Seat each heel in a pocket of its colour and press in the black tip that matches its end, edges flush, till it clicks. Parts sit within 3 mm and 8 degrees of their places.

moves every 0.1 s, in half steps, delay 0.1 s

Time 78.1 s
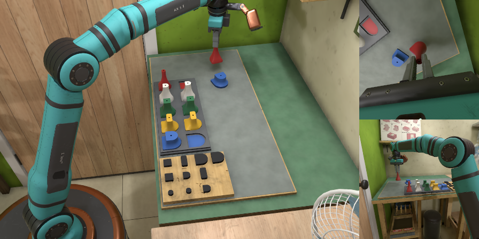C545 R525672523500600500536500593014

R445496449500590500500
R445496447500588500500
R445498447500588502500
R447500447500590502500
R447502449500590502500
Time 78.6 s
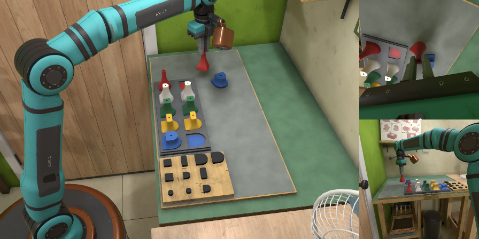C545 R513673512500600500588499547014

R445502449500590500500
R445504449500588500500
R447506449500586502500
R451512451500582502500
R460516462500566502500
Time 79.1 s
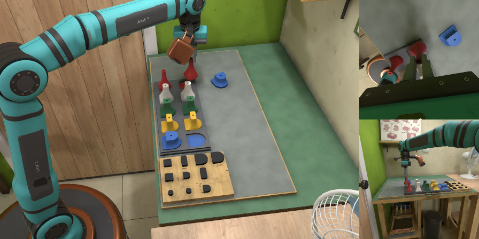C545 R501675501500600500598500480014

R472520472500546500500
R485514485
R494506492500508500500
hold
R498496498
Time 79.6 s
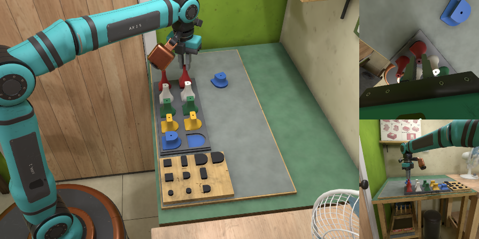C545 R498678498500600500592500460014

R498496498500500500500
R498498498
R498504498
R496508498
R496512500
R498512498
R498508498
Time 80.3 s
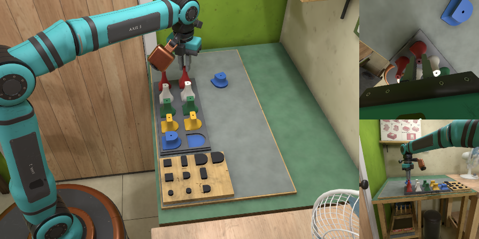C545 R498680498500600500592500460014

hold
hold
hold
R498498498500500500514
hold
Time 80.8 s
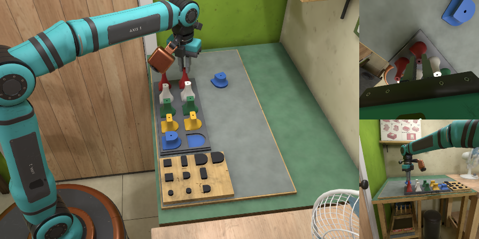C545 R498681498500600500592500460024

hold
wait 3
R502472498500498500500
R510450501500492500530
R542446504500470500500
R574468510500446500500
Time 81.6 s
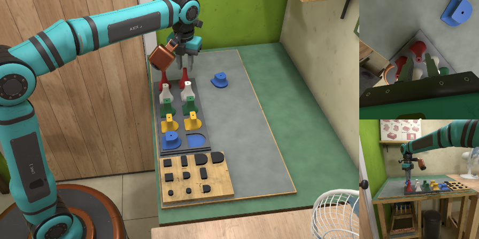C545 R499676498500600500593500463049

R605500516500424500500
R615522519500416500500
R615538517500416498500
R605548514500422498500
R576552510500444498500
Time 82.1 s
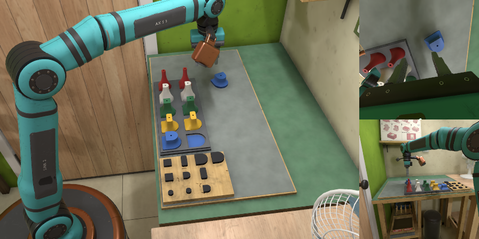C545 R522678502499600500598501521058

R544550504500466498500
R516532501
hold
hold
hold
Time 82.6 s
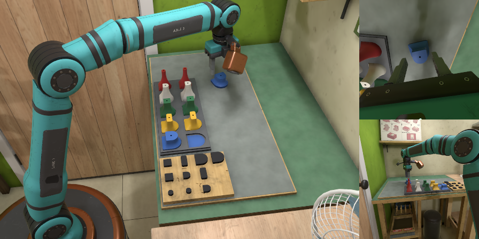C545 R530686503500600500591500541058

R500516500
R500534500
R500540500
R498530498
hold
